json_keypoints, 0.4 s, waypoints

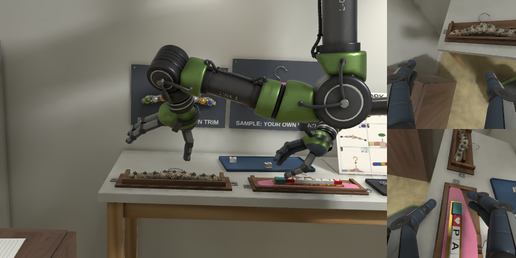R 331 -46 75, 52 53 -67, 83 -48 27, 59, tips 0 -38 145, 12 37 146, -12 40 148. L 415 339 169, 65 -2 -76, -45 -82 -36, 126, tips 0 75 145, 12 -74 147, -12 -74 147. Base. Camera -403 922 422, 75 -63 -20, -64 -77 4
{"right": {"points": [267.8, -109.7, 154.6, 297.6, -27.1, 63.7, 363.8, -65.3, 85.5], "thumb": [0.0, -38.1, 145.2], "index": [11.5, 36.6, 146.2], "middle": [-11.5, 40.4, 147.7]}, "left": {"points": [337.7, 341.5, 260.5, 382.1, 278.9, 142.8, 448.2, 398.3, 195.0], "thumb": [0.0, 75.2, 145.4], "index": [11.5, -74.1, 146.5], "middle": [-11.5, -74.1, 146.5]}, "base": [0.0, 0.0, 0.000]}

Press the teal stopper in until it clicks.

{"right": {"points": [250.1, -121.1, 215.2, 279.7, -38.2, 124.4, 346.2, -76.6, 146.1], "thumb": [0.0, -38.8, 145.2], "index": [11.5, 37.7, 146.2], "middle": [-11.5, 38.0, 146.2]}, "left": {"points": [336.9, 341.4, 260.4, 381.4, 278.8, 142.8, 447.5, 398.2, 195.1]}, "base": [-0.1, 0.0, 0.000]}
